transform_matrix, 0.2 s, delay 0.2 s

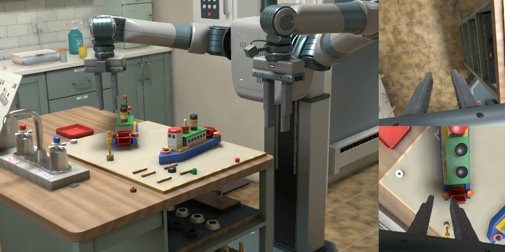R 658 -186 154, 0 1 -100, -61 79 0, 35. L 624 500 210, 0 0 -100, -4 -100 0, 40. Base. Camera 1737 1391 611, -65 -71 -27, -73 68 -3
right matrix: -0.790 -0.613 0.001 0.658 -0.613 0.790 0.006 -0.186 -0.004 0.004 -1.000 0.154; gripper: 0.035
left matrix: 0.999 -0.041 0.001 0.624 -0.041 -0.999 0.001 0.500 0.001 -0.001 -1.000 0.210; gripper: 0.040
base: 0.000 0.000 0.000

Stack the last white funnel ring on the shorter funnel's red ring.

right matrix: -0.791 -0.612 0.004 0.704 -0.612 0.791 0.001 -0.277 -0.004 -0.002 -1.000 0.089
left matrix: 0.999 -0.041 0.001 0.624 -0.041 -0.999 0.002 0.500 0.001 -0.002 -1.000 0.210
